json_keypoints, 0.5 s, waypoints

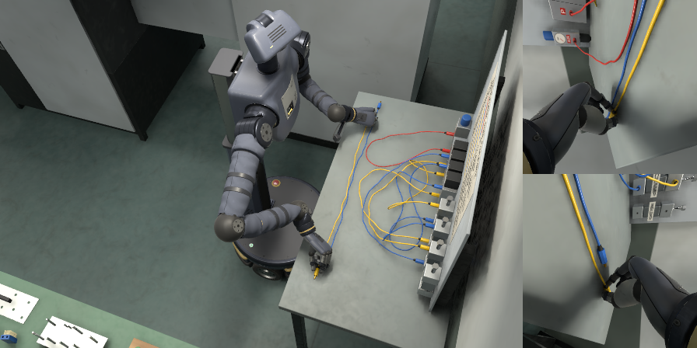R 353 -467 13, 0 -70 -71, 100 -1 0, 2, tips 15 35 125, 15 61 127, 6 43 74, -10 40 66, -22 39 60. L 370 252 13, 3 71 -70, -100 4 -1, 2, tips 15 -34 125, 15 -60 127, 6 -43 74, -10 -41 66, -21 -39 60. Base. Camera 581 -1163 1689, -27 50 -82, 94 34 -11
{"right": {"points": [353.1, -382.8, 98.5, 341.8, -467.2, 13.3, 363.7, -467.4, 13.4], "thumb": [14.9, 35.0, 124.7], "index": [15.2, 60.7, 126.8], "middle": [6.3, 43.1, 73.9], "ring": [-10.2, 39.8, 66.1], "little": [-21.7, 38.7, 59.7]}, "left": {"points": [366.4, 167.0, 97.3, 359.1, 252.9, 13.1, 381.3, 252.0, 13.2], "thumb": [14.7, -34.5, 124.5], "index": [15.4, -59.9, 126.6], "middle": [5.9, -43.5, 74.3], "ring": [-9.8, -40.6, 66.0], "little": [-21.3, -38.7, 59.5]}, "base": [0.0, 0.0, 0.000]}

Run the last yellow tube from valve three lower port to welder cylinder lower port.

{"right": {"points": [353.1, -384.5, 97.4, 341.4, -468.5, 12.0, 361.4, -468.9, 11.9], "thumb": [16.9, 48.9, 119.4], "index": [18.4, 43.7, 120.6], "middle": [6.3, 43.2, 69.6], "ring": [-10.2, 39.8, 61.7], "little": [-20.3, 39.6, 56.1]}, "left": {"points": [366.2, 166.5, 95.1, 358.6, 252.1, 10.7, 378.6, 251.6, 10.7], "thumb": [16.7, -49.6, 119.3], "index": [18.3, -43.3, 120.9], "middle": [6.0, -43.7, 69.4], "ring": [-9.8, -40.6, 60.9], "little": [-20.1, -39.6, 54.4]}, "base": [-0.1, 0.0, 0.000]}
